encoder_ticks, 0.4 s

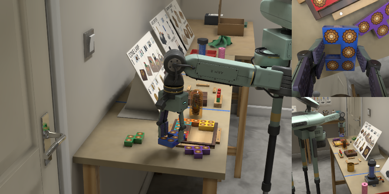R joints -77 104 81 86 76 100 -56, 695 292 70, 0 1 -100, -69 72 0, 54. Torso joints 593. Base. Camera 1008 1533 680, -17 -92 -35, -98 18 0
1177,3237,2969,3028,2916,3180,1416,54,593,0,0,2048

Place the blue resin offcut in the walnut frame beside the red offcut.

1099,3231,2916,3162,2888,3199,1666,45,592,0,0,2048
